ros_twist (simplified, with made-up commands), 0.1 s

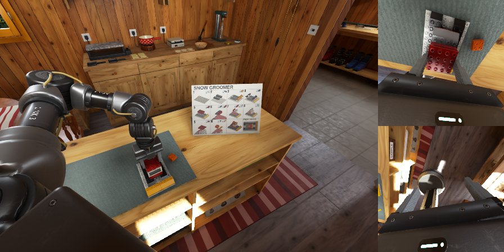R 460 -306 381, 0 0 -100, 0 -100 0, 110. L 405 377 109, 0 0 -100, 84 -54 0, 63. Base. Head 28 42. Camera 124 39 689, 66 35 -67, 47 -88 0

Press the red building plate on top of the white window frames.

right_twist: {linear: {x: 0.000, y: 0.000, z: 0.000}, angular: {x: 0.00, y: 0.00, z: 0.00}}
right_gripper: {position: 0.110}
left_twist: {linear: {x: 0.004, y: 0.001, z: -0.058}, angular: {x: 0.00, y: 0.00, z: 0.00}}
left_gripper: {position: 0.051}
cmd_vel: {linear: {x: 0.000, y: 0.000}, angular: {z: 0.00}}
head: {pan: 0.00, tilt: 0.00}
